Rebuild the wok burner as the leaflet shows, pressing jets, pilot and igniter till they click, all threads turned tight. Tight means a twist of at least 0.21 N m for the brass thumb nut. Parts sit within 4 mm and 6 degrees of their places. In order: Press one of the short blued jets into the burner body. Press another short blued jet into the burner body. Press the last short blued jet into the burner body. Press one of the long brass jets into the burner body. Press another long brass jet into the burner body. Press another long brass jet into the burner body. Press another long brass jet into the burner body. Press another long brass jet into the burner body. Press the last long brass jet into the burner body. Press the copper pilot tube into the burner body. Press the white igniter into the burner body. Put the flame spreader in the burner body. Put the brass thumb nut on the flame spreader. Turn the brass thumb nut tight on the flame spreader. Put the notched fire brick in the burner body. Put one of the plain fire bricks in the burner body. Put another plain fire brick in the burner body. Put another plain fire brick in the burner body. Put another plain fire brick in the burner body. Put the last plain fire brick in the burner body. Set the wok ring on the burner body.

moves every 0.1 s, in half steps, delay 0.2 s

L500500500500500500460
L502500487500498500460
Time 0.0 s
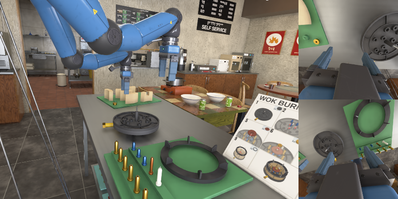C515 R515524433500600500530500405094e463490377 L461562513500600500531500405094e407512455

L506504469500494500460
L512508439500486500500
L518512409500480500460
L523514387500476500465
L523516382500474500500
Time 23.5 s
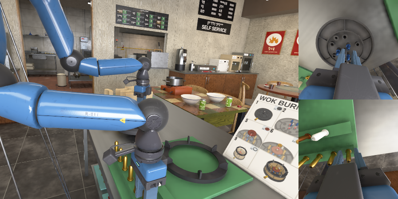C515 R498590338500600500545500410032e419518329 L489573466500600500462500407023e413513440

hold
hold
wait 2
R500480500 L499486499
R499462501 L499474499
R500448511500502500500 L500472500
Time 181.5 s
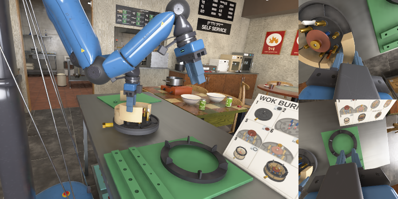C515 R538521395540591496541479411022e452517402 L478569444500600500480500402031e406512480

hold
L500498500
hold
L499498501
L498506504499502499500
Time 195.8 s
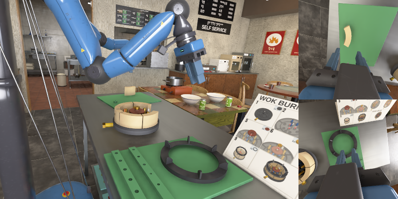C515 R538520395541591496541478411022e452517402 L455544628501600499550499413052e408483564

R500502500 L501504501
R500512500e500514500 L500514500e500512500
R499528501e500530500 L500526500e501530499
R500542500e500542500 L499540499e500542500
R500550500e496544501 L500548500e500542500
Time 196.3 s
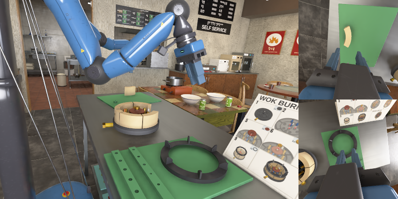C515 R538522395541591496541478411022e452518402 L455546628501600500550499413052e408485563

R500550500e494544500 L500550500e500540500
R500542500e497542500 L500542500e500540500
R499540499e500540500 L500540500e500540500
R499538499e500540500 L500540500e500540500
R500536500e501540499 L500538500e500540500
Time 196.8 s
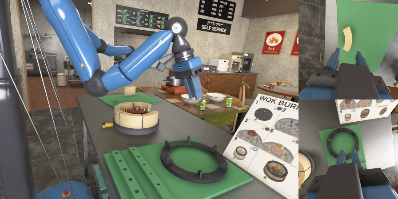C515 R538534395540591496541479411022e451529402 L455558628501600499550499413052e408496563

R500540500e500540500 L500538500e500540500
R500540500e500540500 L500538500e500540500
R500538500e500540500 L500538500e500540500
R500532500e504538499 L500532500e500542500
R499520499e507532499 L499522499e500536500
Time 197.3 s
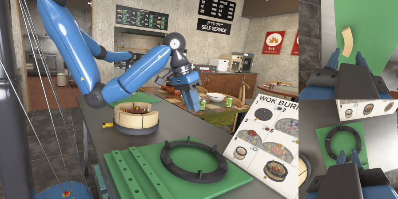C515 R538546395540591497541479411022e451541402 L455569628501600499550499413052e408507563

L499508499
R500500500
R500500500
hold
hold
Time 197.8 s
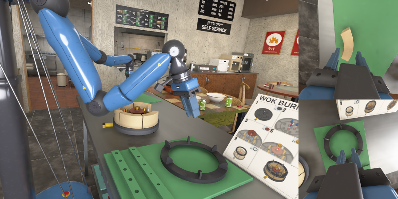C515 R538550395541591496541478411022e452547402 L455574628501600500550499413052e408514563

L500516500
L500532500501500501500
L500536500
L500532500501498501460
L500522500500498500460
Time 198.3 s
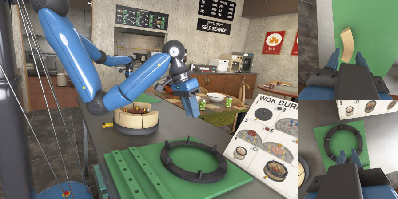C515 R538550395541591496541479411022e452547402 L455578628500600500550500413052e408513563

L499512499500500500460
hold
L500500500500500500460
hold
hold
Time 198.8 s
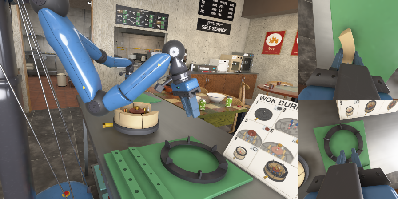C515 R538550395541591496541479411022e452547402 L455583628500600500551500414031e409512564

hold
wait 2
L503482497
L506464489500498500500
L521456461500490500500
L535458426500484500500
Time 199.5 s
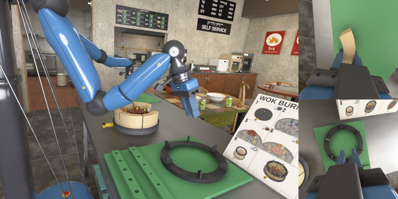C515 R538550395541591496541478411022e452547402 L455582628499600500551500414031e409512564

L548464399500480500500
L554470388500476500500
L555476384500476500500
L555478384500476500500
L557480386500474500500
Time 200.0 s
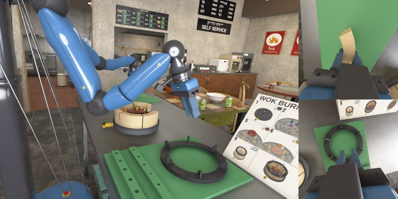C515 R538550395540591496541478411022e452547402 L467572605499600500565501424031e412526547

L558480384500474497500
L557482383502476496500
L558480384502476493500
L558480384502476490500
L557480386502476490500
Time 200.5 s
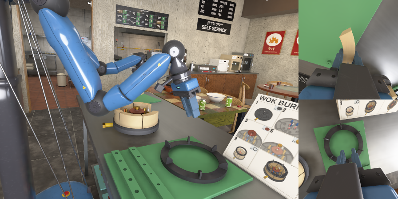C515 R538550395540591496541478411022e452547402 L481568577501600501580500440031e416531535

L557482386500476494500
L557482386497476497500
L555480384496476501500
L554480385496474507500
L554480385497474508500
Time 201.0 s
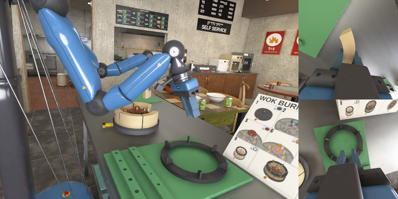C515 R538550395540591496541478411022e452547402 L498563545506600502591496460031e422531520

L554478385498476507500
L554478385498476504500
L554478385499476499500
L550480384500476497500
L541478384500474500500
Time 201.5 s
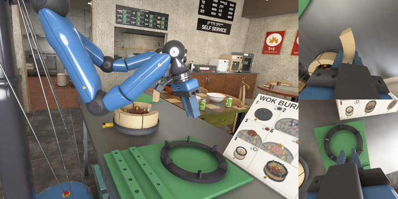C515 R538551395540591496541478411022e452547402 L513559514499600500599501483031e436519507

L519476389500472500500
L491480401500474497500
L458494427500478497500
L439512453500482500500
L446552474499488501500
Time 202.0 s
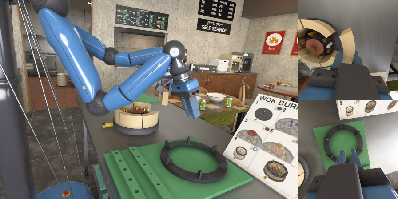C515 R538551394540591496541479411022e452547402 L521554483499600500600500508031e443509492

L461584485500492500500
L480580494
L493554498
L499524499
hold
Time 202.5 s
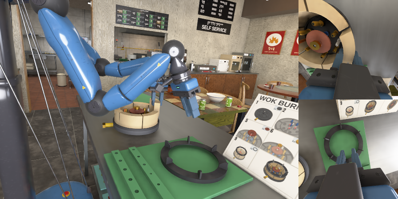C515 R538550395540591496541478411022e452547402 L510569475500600500598500518031e432523489

hold
hold
L499496501
hold
L497502500
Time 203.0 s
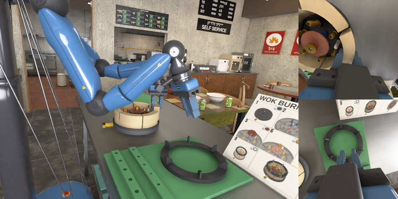C515 R538550395541591496541479411022e452547402 L509573475500600500598500518031e431524489

L494510500
L494514500
L496512501
L497512500
L500514500500500500500
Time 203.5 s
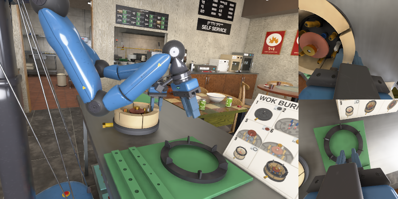C515 R538550395541591497541479411022e452547402 L509576475500600500598500518031e430525489

L500508500
L500500500
hold
hold
hold
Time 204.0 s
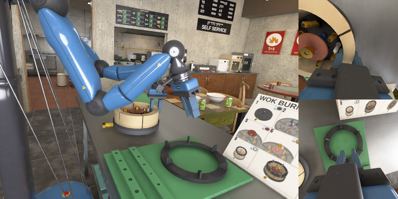C515 R538550395541591496541479411022e452547402 L509578475500600500598500519031e430525489

L500498500
hold
hold
hold
L500500500500500500510
L500500500500500500507
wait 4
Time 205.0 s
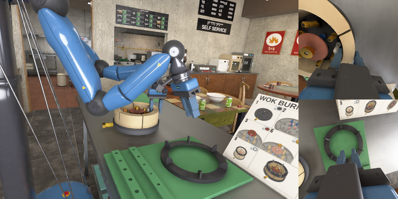C515 R538550395541591496541479411022e452547402 L509578475500600500598500519038e430525489

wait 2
R500498500 L500498500
R500490500e500490500 L500490500e500490500
R500476500e500476500 L500476500e500476500
R497462500e500464500 L500462500e500464500
R497452500e503458500 L497452500e500460500
R500448500e506456500 L497446500e500458500
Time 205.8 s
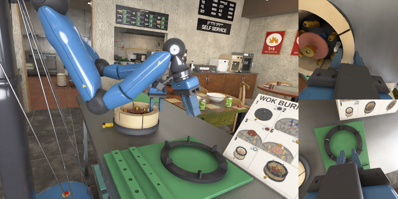C515 R538547395540591496541479411022e452542402 L509574475500600500598500519038e430521489

R500452500e503458500 L499454501e500460500
R500458500e500460500 L500460500e500460500
R500460500e500460500 L500462500e500460500
R500460500e500460500 L500460500e500460500
R500460500e500460500 L500458500e500460500
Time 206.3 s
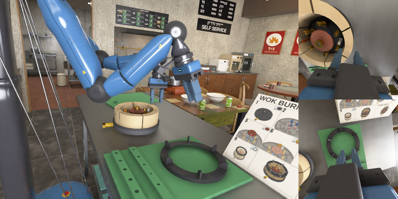C515 R538535395541591496541478411022e453533402 L509563475500600500598500519038e430512489

R499460501e500460500 L500460500e500460500
R497462500e497462500 L500462500e500460500
R499462499e497462500 L500462500e500462500
R500460500e500460500 L500460500e500462500
R500460500e500460500 L499460499e500462500
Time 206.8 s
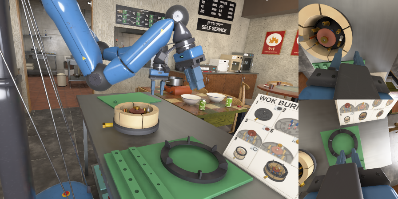C515 R538524395540591497541479411022e453522402 L509552475500600500598500519038e430501489

R500466500e497462500 L499466499e497462500
R500476500e492466500 L499476501e497466500
L499490501
hold
hold
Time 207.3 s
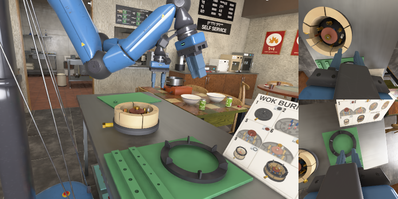C515 R538515395540591497541479411022e452511402 L509543475500600500598500519038e430490489

hold
hold
R491516508496492504510 L491502508500514500494
R485540519493480510500 L481508521500530500500
R475570535490466515500 L468518536500550500500
